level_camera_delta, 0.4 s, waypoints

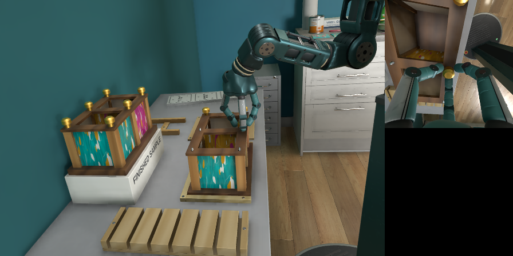R 102 370 835, 1 100 0, 84 -1 -55, 25, tips 0 -21 152, 19 11 152, -17 10 152. Base. Camera 525, -4 40 91, 99 11 0

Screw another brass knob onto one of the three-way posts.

R500500500500495501479t500518492i479488488m522487487 B500500500
